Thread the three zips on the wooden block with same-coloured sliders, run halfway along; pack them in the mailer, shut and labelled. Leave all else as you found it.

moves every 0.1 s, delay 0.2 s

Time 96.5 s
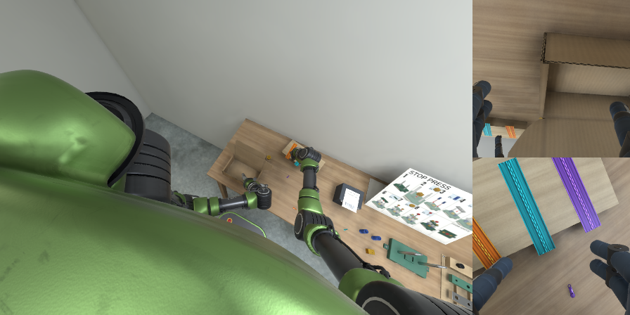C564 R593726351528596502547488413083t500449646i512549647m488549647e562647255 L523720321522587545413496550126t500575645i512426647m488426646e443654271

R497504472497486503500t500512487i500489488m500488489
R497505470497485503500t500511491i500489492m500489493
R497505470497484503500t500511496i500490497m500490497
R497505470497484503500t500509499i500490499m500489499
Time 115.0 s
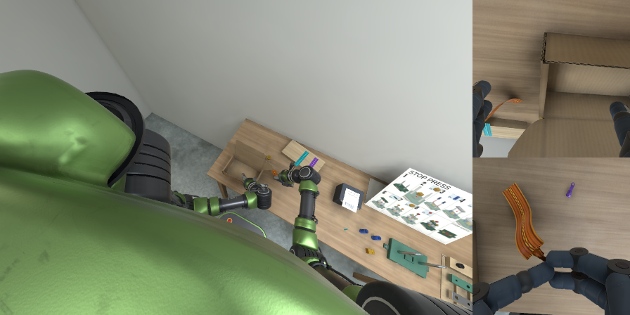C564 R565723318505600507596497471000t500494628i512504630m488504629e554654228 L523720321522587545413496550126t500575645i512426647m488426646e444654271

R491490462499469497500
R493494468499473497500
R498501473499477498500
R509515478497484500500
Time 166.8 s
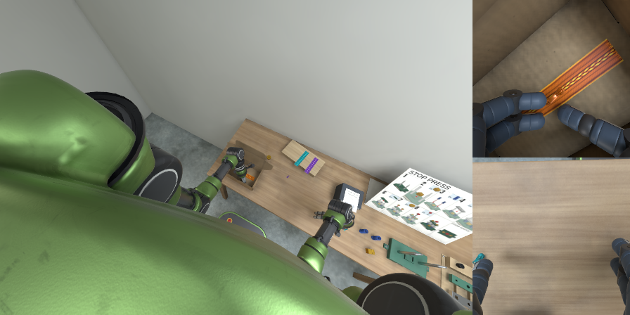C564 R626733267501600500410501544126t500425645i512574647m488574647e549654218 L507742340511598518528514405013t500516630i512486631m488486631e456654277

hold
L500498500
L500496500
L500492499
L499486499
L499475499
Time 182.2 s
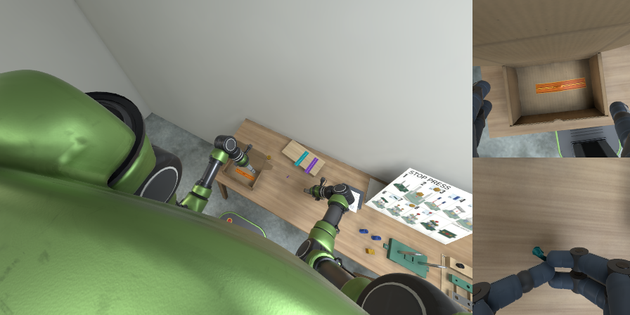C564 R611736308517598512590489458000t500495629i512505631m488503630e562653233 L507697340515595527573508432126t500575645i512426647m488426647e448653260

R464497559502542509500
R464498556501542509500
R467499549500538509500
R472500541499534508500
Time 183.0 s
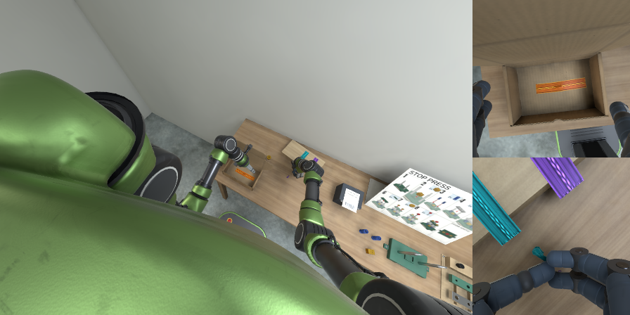C564 R590736343505600502522501403000t500495629i512504631m488503630e562649249 L507697340515595527573508432126t500575645i512426647m488426647e448653260

hold
hold
hold
hold
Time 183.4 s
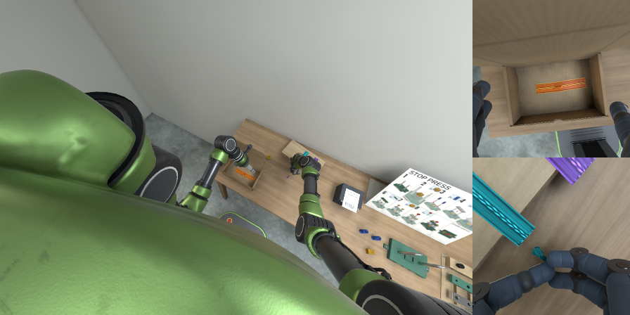C564 R588737347500600500509500400000t500495629i512504631m488503630e563648253 L507697340515595527573508432126t500575645i512426647m488426647e448653260

hold
R501500498
hold
hold
hold
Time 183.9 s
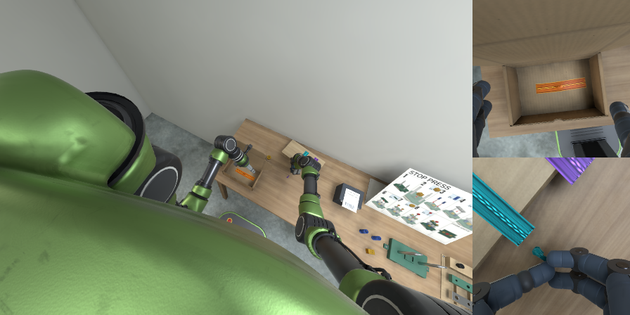C564 R588737347500600500509500400000t500495629i512504631m488503630e563648253 L507697340515595527573508432126t500575645i512426647m488426647e448653260

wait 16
R501501500
R502502502
R503503503
R504502503
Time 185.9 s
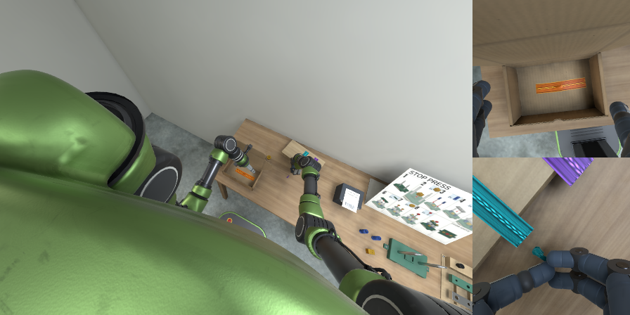C564 R588737346500600500509500400000t500495629i512504631m488503630e563648253 L507697340515595527573508432126t500575645i512426647m488426647e448653260

R504501503
R503501502
hold
R500500500
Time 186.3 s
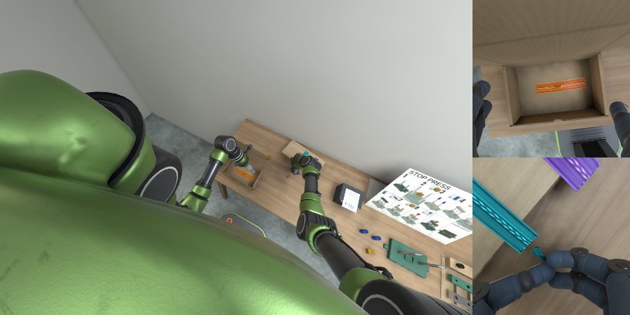C564 R589738348500600500509500400000t500495629i512504631m488503630e564647256 L507697340515595527573508432126t500575645i512426647m488426647e448653260

hold
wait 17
R500499500
R501499501
hold
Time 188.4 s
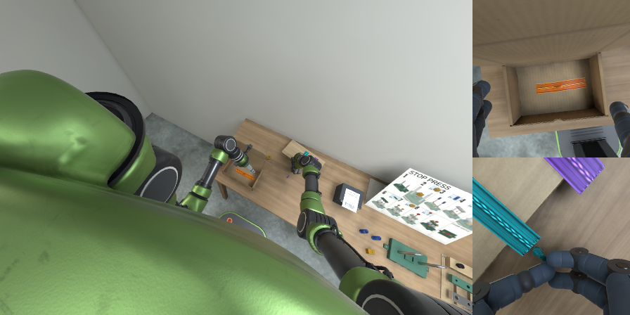C564 R590738348500600500509500400000t500495629i512504631m488503630e564646257 L507697340515595527573508432126t500575645i512426647m488426647e448653260

R501499501
R501499501
hold
R501499500
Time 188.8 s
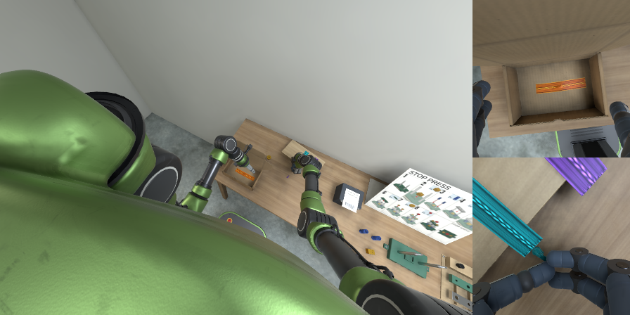C564 R590738349500600500509500400000t500495629i512504631m488503630e565646257 L507697340515595527573508432126t500575645i512426647m488426647e448653260

hold
hold
R500499500
R500498500
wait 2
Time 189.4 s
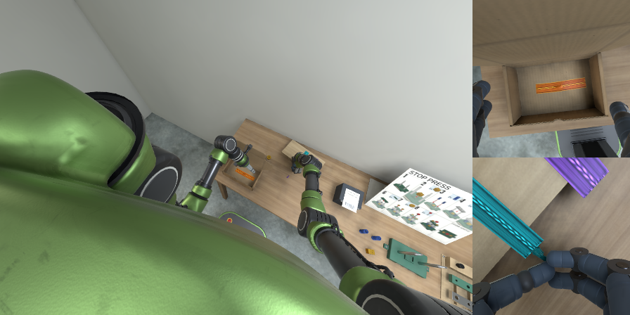C564 R590738349500600500509500400000t500495629i512504631m488503630e565645258 L507697340515595527573508432126t500575645i512426647m488426647e448653260

R500499499
hold
hold
R501500500
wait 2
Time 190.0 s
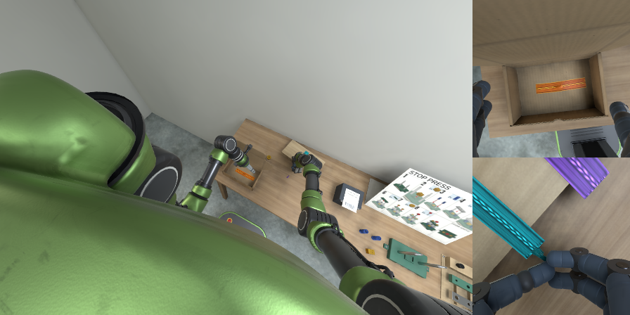C564 R591738349500600500509500400000t500495629i512504631m488503630e565645258 L507697340515595527573508432126t500575645i512426647m488426647e448653260

R500499500
R499497499
R498496497
R495494494
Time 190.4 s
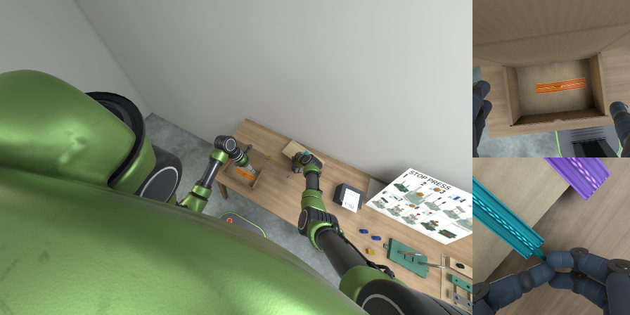C564 R591738350500600500509500400000t500495629i512504631m488503630e565645258 L507697340515595527573508432126t500575645i512426647m488426647e448653260

R492493491
R490492490
R490492490
R493494492
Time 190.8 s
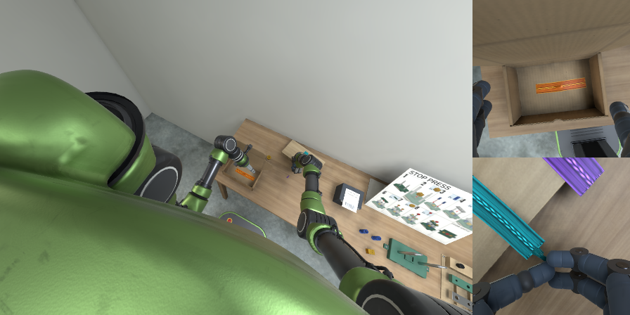C564 R590737349500600500509500400000t500495629i512504631m488503630e564646256 L507697340515595527573508432126t500575645i512426647m488426647e448653260

R496497495499500500500
R499498498
hold
hold
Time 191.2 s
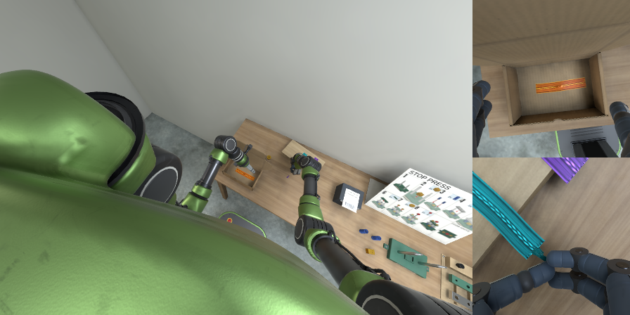C564 R587735346500600500509500400000t500495629i512504631m488503630e562648252 L507697340515595527573508432126t500575645i512426647m488426647e448653260

hold
R495493501500495499500
R490487504500489499500
R485480517500483499500
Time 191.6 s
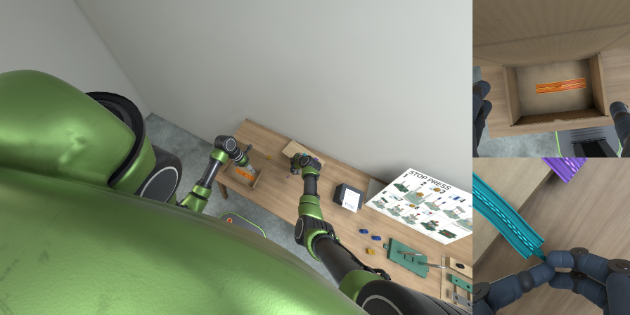C564 R587735346500600499509499400000t500495629i512504631m488503630e562648252 L507697340515595527573508432126t500575645i512426647m488426647e448653260

R483476529500478499500
R483471539500473499500
R485468538500468498500
R491464519500464498500
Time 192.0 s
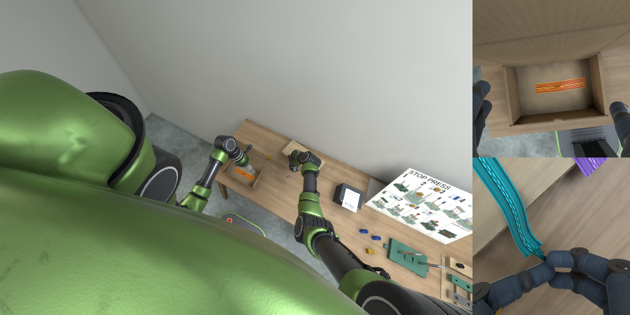C564 R583729351501600499525499403000t500495629i512504631m488503630e562647255 L507697340515595527573508432126t500575645i512426647m488426647e448653260

R495463495500462498500
R499466468500463499500
R501472449500466499500 L500499497500501500500
R500479438500470499500 L502499495501508500500
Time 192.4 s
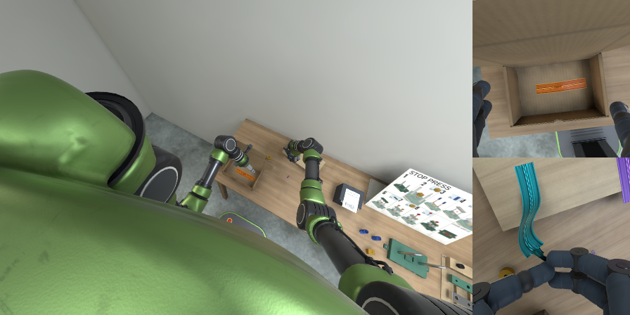C564 R580718358504600500560498420000t500495629i512504631m488503630e564643262 L507697340515595527573508432126t500575645i512426647m488426647e448653259

R499485434500473499500 L504501492502516499500
R496490434500475499500 L507505487502523500500
R493494434499475499500 L510509481503528501500
R488498434499475499500 L515515474504533503500
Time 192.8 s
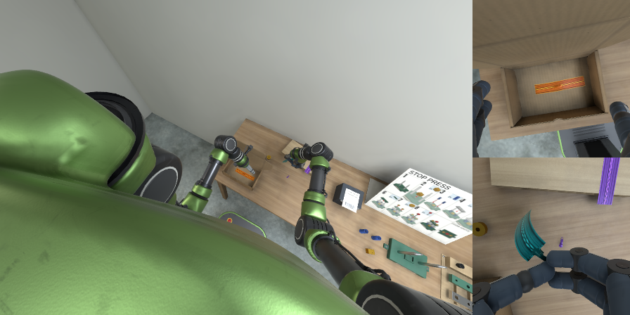C564 R580711344505600503583497444000t500495629i512504631m488503630e562649249 L507697339516595527569508428126t500575645i512426647m488426647e448653260

R483502435499473499500 L519521467505537504500
R476507438499472499500 L524526463506540505500
R471512443500470498500 L527529461507542505500
R468516452500470498500 L530532462507543506500
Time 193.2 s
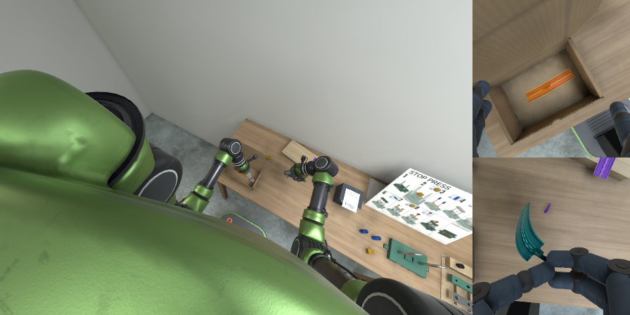C564 R576709320505600505597496475000t500495629i512504631m488503630e557653233 L512702331524594523537514408126t500575645i512426647m488426647e447653261

R469519463500471498500 L532533464507543507500
R475519474500473499500 L534533468508543507500
R484520481500476499500 L534532471508543507500
R500526483498484501500 L534531475508543508500
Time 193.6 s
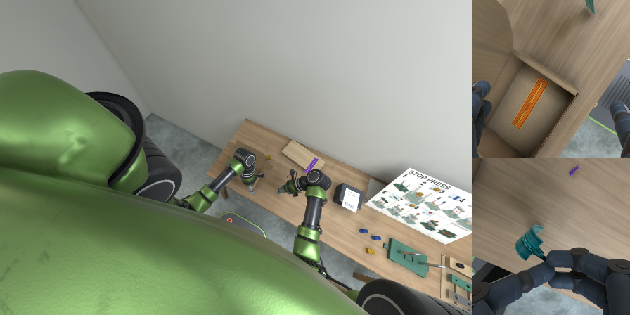C564 R566714303506600507599493510000t500495629i512504631m488503630e551654220 L522712319527594519488523403126t500575645i512426647m488426647e447654266

R516535482495492503500 L533529478507543508500
R527540482493498504500 L531526482507542509500
R533542480493500504500 L529522486507542509500
R534540479 L526518490507542509500
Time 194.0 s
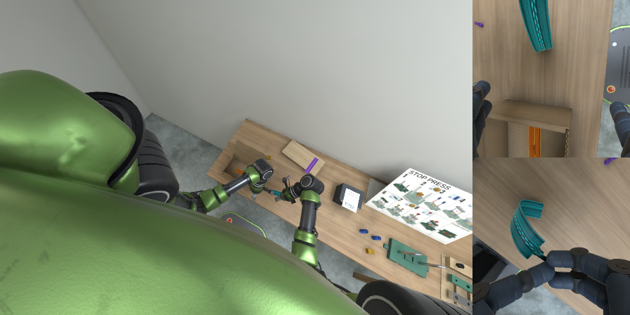C564 R564722297504600507595494531000t500495629i512504631m488503630e551654218 L534723310527595514441528424126t500575645i512426647m488426647e455654274

R535538478497500501500 L522514494506543510500
R534534479 L518510497505543510500
R533528479 L515506499504542511500
R527519482 L511502500503541512500
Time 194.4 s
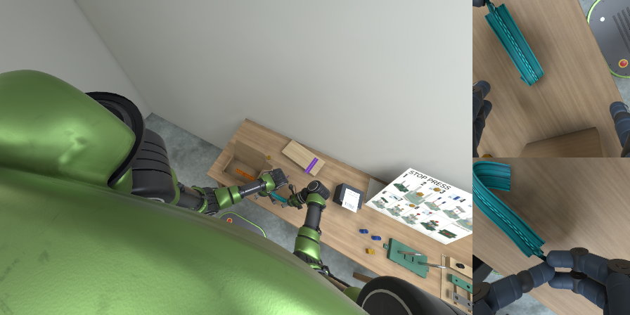C564 R575736290500600500595500531000t500495629i512504631m488503630e552654223 L542730306522597509410524464126t500575645i512426647m488426647e467653278

R522511486 L509500501502540512500
R513505491 L507499501501536512500
L507499500500532511500
L507500497499527511500
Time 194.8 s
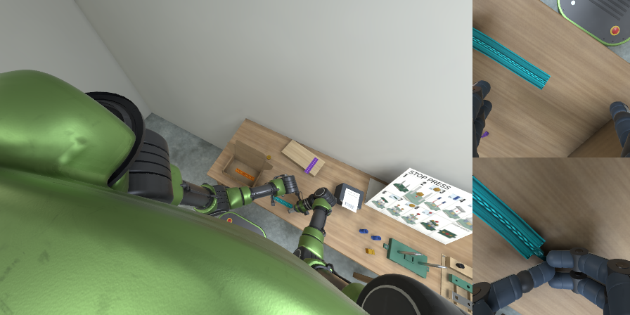C564 R585744284500600500595500531000t500495629i512504631m488503630e555654226 L547732306512599505401512512126t500575645i512426647m488426647e477651280

L508501496499523510500
L506501496499516507500
hold
hold
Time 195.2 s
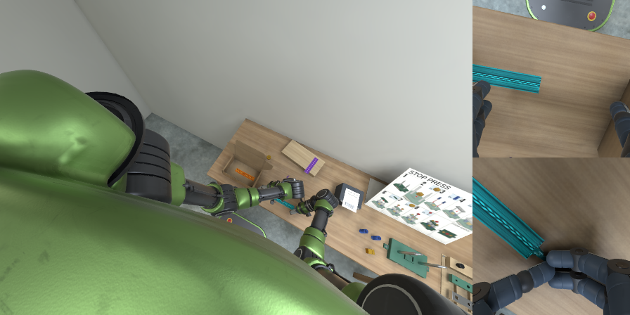C564 R587745283500600500595500531000t500495629i512504631m488503630e555654226 L549732306500600502411500545126t500575645i512426647m488426647e485649280

hold
hold
hold
hold
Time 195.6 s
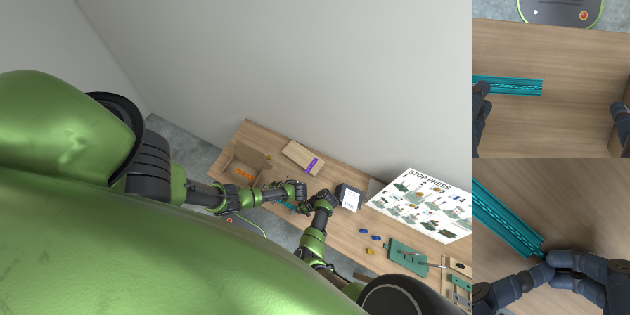C564 R587745283500600500595500531000t500495629i512504631m488503630e555654226 L550732305497600501414497551126t500575645i512426647m488426647e487648280

R499499501
R498499501
hold
hold
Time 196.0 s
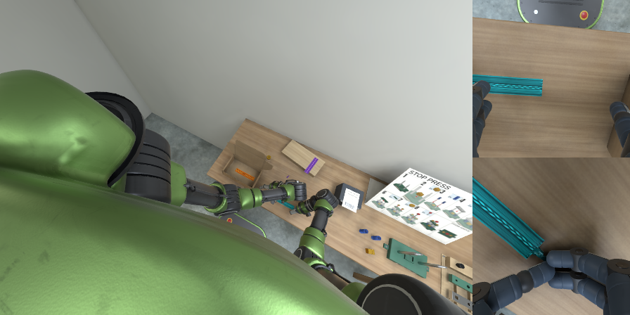C564 R587745283500600500595500531000t500495629i512504631m488503630e555654226 L550732305497600501414497551126t500575645i512426647m488426647e487648280

hold
Rt500502499i500498499m500499500
Rt500492507i500508506m500508507
Rt500471515i500524512m500526514
Rt500456516i500542515m500538514
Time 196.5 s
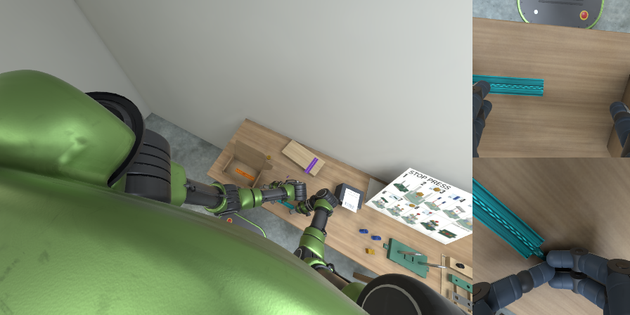C564 R587745283500600500595500531000t500495629i512504631m488503630e555654226 L550732305497600501414497551126t500575645i512426647m488426647e487648280

Rt500455513i500539512m500545512
Rt500455507i500539506m500544506
Rt500459501i500537501m500537501
Rt500465498i500532498m500532498
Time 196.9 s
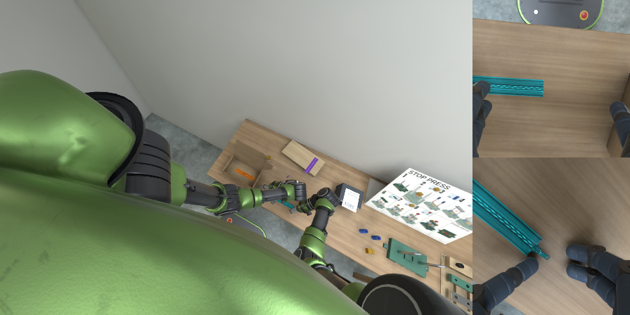C564 R588742285500600500595500531039t500473642i512529644m488529643e556654227 L551733306497600501414497551126t500575645i512426647m488426647e488648281

Rt500474496i500524497m500524497
Rt500496500i500509500m500511500
Rt500515503i500485502m500486502
Rt500527504i500474503m500476503
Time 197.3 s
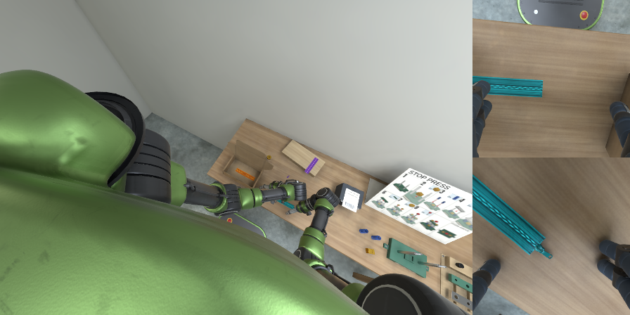C564 R588742285501600500595499532114t500432643i512564645m488563644e556654226 L551732306498600501414497551126t500575645i512426647m488426647e488648281

Rt500533504i500470503m500472503
Ri500473502
R498512496m500479501
R498511496t500520501
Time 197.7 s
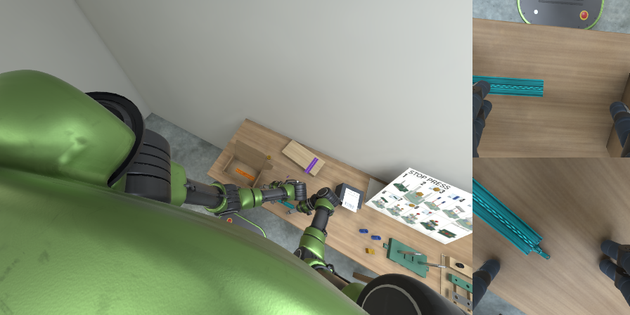C564 R588742285501600500595499531109t500434643i512561645m488561645e556654226 L551732306497600501414497551126t500575645i512426647m488426647e488648281

R498509496t500514501i500492501m500490501
R499505496t500511500i500496501m500495501
R499501496t500506500i500499501m500499501
R500500495500504500500t500502501i500500501m500501501
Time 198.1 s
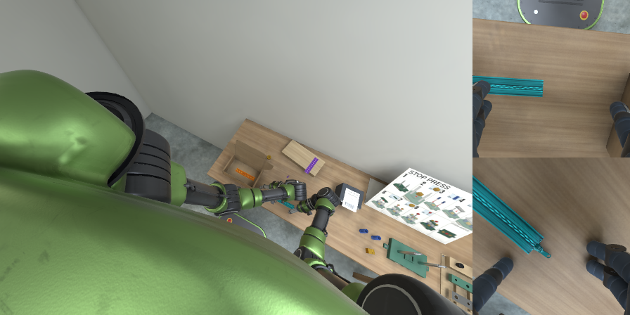C564 R588741285500600500595500531079t500450645i512546646m488546646e556654226 L551732306497600501414497551126t500575645i512426647m488426647e488648280

R502499495500508500500t500498501i500502501m500502501 L500500499
R504498494499511500500t500496500m500503500 L504501496
R505497495499512499500i500503500m500503500 L510503492
R507497495499513499500t500495500i500503500m500504500 L517506489
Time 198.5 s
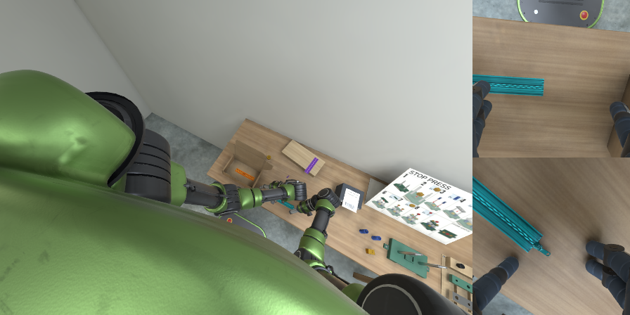C564 R587741283500600500596500528075t500454646i512546647m488546647e554654224 L550732305497600501414497551126t500575645i512426647m488426647e487648280

R508497495500514499500t500496500i500503500 L522509487
R509497494500515499500 L521509487
R510497493500515499500 L517507489
R511497492500516499500 L509504493
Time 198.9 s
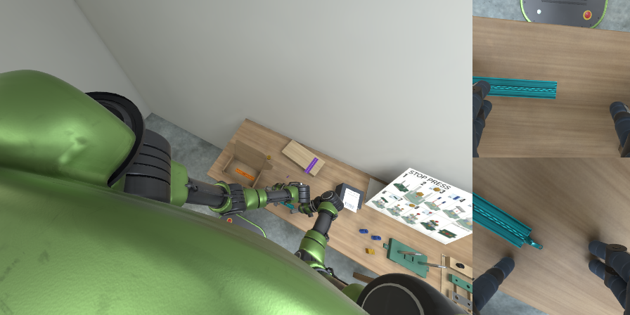C564 R590740282501600499599499514083t500449646i512549647m488550647e554654224 L555734303497600501414497551126t500575645i512426647m488426647e493646280

R512497492500518499500
R512496492500519498500
R513496492500519498500
R512497492500518499500
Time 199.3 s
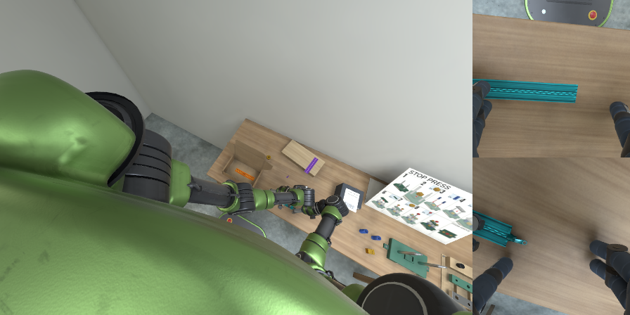C564 R594739280502600499600498495085t500448646i512550647m488550647e552654222 L560736300497600501414497551126t500575645i512426647m488426647e500642280

R511498493500516499500
R509498494500515499500
R508498495500514498500
R506498495500514498500
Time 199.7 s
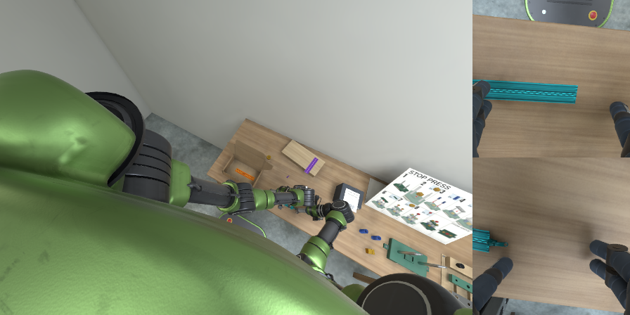C564 R598738277503600498597497474085t500448646i512550647m488551647e551654221 L560736300497600501414497551126t500575645i512426647m488426647e500642280

R505498496500513498500
R504498497500512499500
R503498498500511499500 L499500499
R501499498500508499500
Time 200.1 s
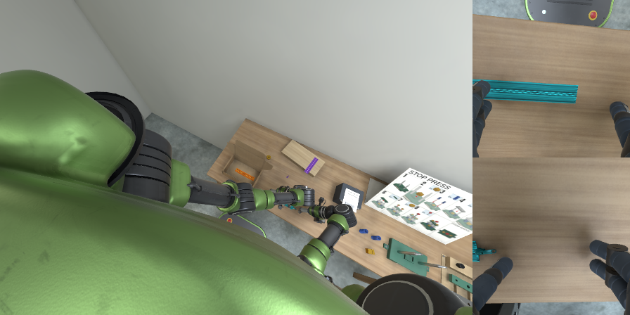C564 R601738275504600498591495459085t500448646i512550647m488551647e549654220 L560736300497600501414497551126t500575645i512426647m488426647e500642280

hold
hold
L499499500
R499499500500500500500
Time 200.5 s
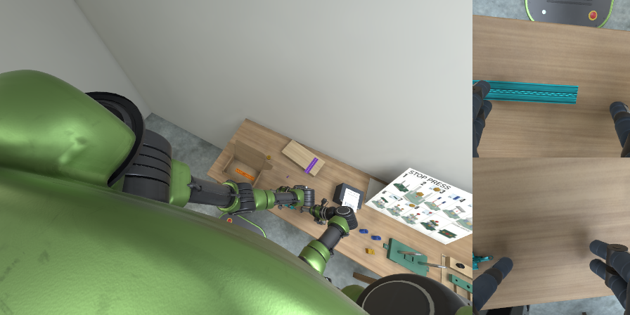C564 R602738275505600497586495450085t500448646i512550647m488551647e548654219 L560737300497600501414497551126t500575645i512426647m488426647e500642280

hold
R499500500 L502501499
R499500500500501500500 L509505496
R499501500 L514507494500501499500
R499502500 L514506494
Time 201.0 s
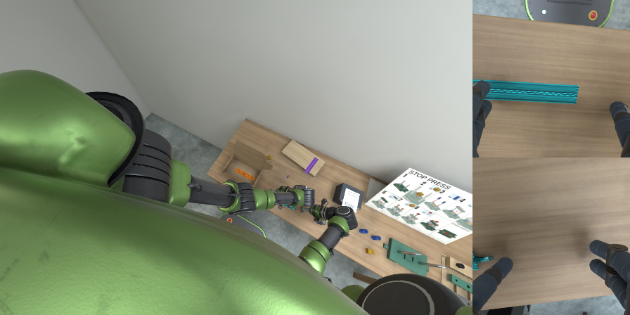C564 R602738275505600497586495449085t500448646i512550647m488551647e548654219 L560737300497600501414497551126t500575645i512426647m488426647e500642280

R499504500 L509505495
R498504500 L505503497
R498504500 L501504498
R498503500 L499504499
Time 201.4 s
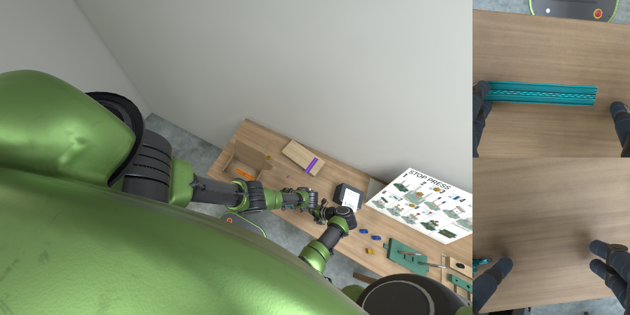C564 R602739275504600497586495448085t500448646i512550647m488551647e548654219 L564739298498600501414497552126t500575645i512426647m488426647e508637280

R498503500 L498505500
R498503500 L499504500
R497502500 L499504500
L498504499
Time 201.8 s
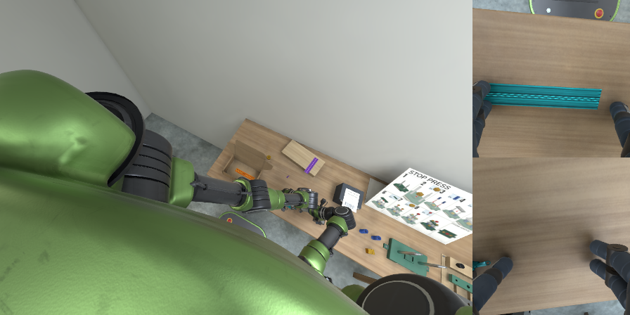C564 R602740275504600497586495449085t500448646i512550647m488551647e549654219 L565741298498600501415498552126t500575645i512426647m488426647e512634280

L497504499
hold
Li500502501
Li500503501m500502501
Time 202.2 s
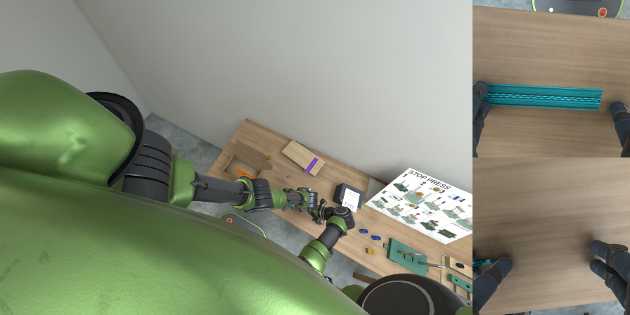C564 R602740276504600497586495449085t500448646i512550647m488551647e549654220 L567741298500600500415500552126t500575645i512424646m488425646e514633281

Lt500500501
Rt500499500
Lt500499501i500504502m500503502
hold
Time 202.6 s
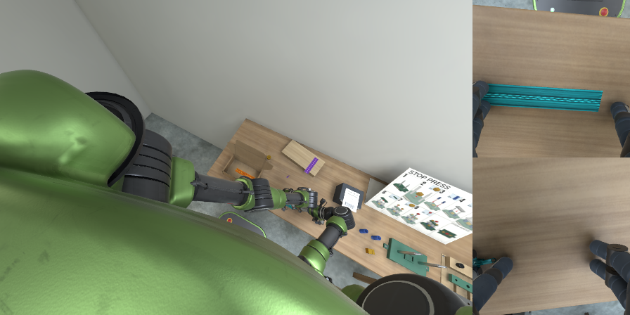C564 R602740276504600497586495449085t500448646i512550647m488551647e550654220 L567742298500600500415501552126t500576645i512424646m488425646e514633281

hold
R498501502 Li500504502
R496501503 Lt500498501m500504501
R495501504500501500500 Li500505502
